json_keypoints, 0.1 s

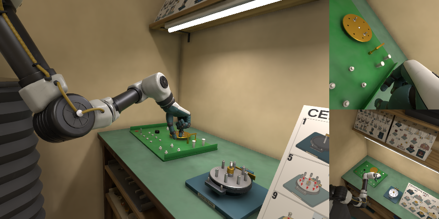R 484 -420 92, -6 -16 -98, 94 -34 -1, 7, tips 15 31 124, 15 63 125, 6 43 74, -10 40 66, -22 39 60. Base. Camera -162 -671 323, 88 43 -19, 44 -90 4
{"arm": {"points": [491.3, -400.2, 209.7, 471.1, -415.4, 91.7, 496.3, -424.4, 91.6], "thumb": [15.1, 31.3, 124.4], "index": [15.4, 62.8, 124.9], "middle": [6.1, 43.4, 74.4], "ring": [-9.7, 40.0, 66.2], "little": [-21.5, 38.9, 59.7]}, "base": [0.0, 0.0, 0.000]}

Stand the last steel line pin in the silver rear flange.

{"arm": {"points": [516.2, -345.5, 208.2, 499.0, -362.8, 90.0, 525.1, -368.4, 90.0], "thumb": [15.1, 30.8, 124.5], "index": [15.2, 63.3, 125.0], "middle": [6.5, 43.3, 73.7], "ring": [-9.7, 39.9, 66.1], "little": [-21.4, 38.8, 59.7]}}
